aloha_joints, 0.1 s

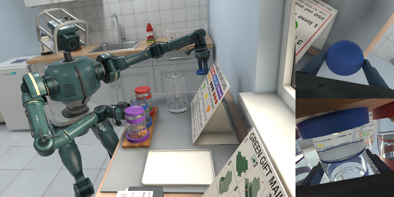R joints 51 13 -85 114 -26 -46 -105, 407 181 110, 63 78 0, -78 63 0, 88. L joints 118 76 -100 60 -96 105 -137, 410 643 186, 5 6 -100, -87 48 -2, 86. Torso joints 264. Base. Camera 1360 -387 637, -77 50 -39, 58 80 -12
[2.060, 1.331, -1.741, 1.040, -1.668, 1.825, -2.398, 0.78, 0.887, 0.220, -1.478, 1.982, -0.457, -0.795, -1.837, 0.80, 0.264, 0.000, 0.000, 0.000]

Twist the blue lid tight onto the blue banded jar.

[2.178, 1.384, -1.740, 1.263, -1.662, 1.903, -2.211, 0.69, 0.884, 0.221, -1.480, 1.980, -0.461, -0.794, -1.836, 0.71, 0.266, 0.000, 0.000, 0.000]
